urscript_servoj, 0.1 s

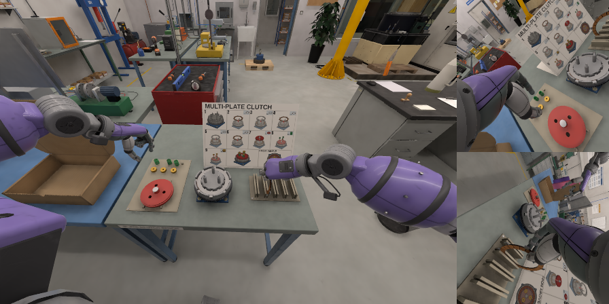R joints 64 47 -75 108 77 -43 -58, 438 -51 993, 49 10 -87, -21 98 0, 5, tips 15 37 125, 24 57 126, 7 58 125, -10 40 66. L joints 48 98 -54 120 78 -40 17, 368 381 1073, 0 0 -100, -98 22 0, 22, tips 15 -21 125, 15 -72 126, 6 -43 74, -10 -40 66. Torso joints 540. Base. Head 14 45. Camera 82 19 1437, 69 17 -70, 24 -97 0
servoj([1.1238, 0.8206, -1.3035, 1.8853, 1.3437, -0.7437, -1.0205]) # right
rq_move(242) # right
set_thumb([0.015, 0.037, 0.125]) # right
set_index([0.024, 0.057, 0.126]) # right
set_middle([0.007, 0.058, 0.125]) # right
set_ring([-0.010, 0.040, 0.066]) # right
servoj([0.8463, 1.7115, -0.9480, 2.0920, 1.3674, -0.7018, 0.2975]) # left
rq_move(198) # left
set_thumb([0.015, -0.021, 0.125]) # left
set_index([0.015, -0.072, 0.126]) # left
set_middle([0.006, -0.043, 0.074]) # left
set_ring([-0.010, -0.040, 0.066]) # left
set_torso([0.540])
set_base([0.000, 0.000, 0.0000])
set_head([0.2401, 0.7791])

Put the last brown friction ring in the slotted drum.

rq_move(254) # right
set_thumb([0.015, 0.042, 0.125]) # right
set_index([0.024, 0.051, 0.126]) # right
set_middle([0.007, 0.054, 0.125]) # right
set_ring([-0.009, 0.040, 0.065]) # right
rq_move(199) # left
set_thumb([0.015, -0.021, 0.124]) # left
set_index([0.016, -0.073, 0.125]) # left
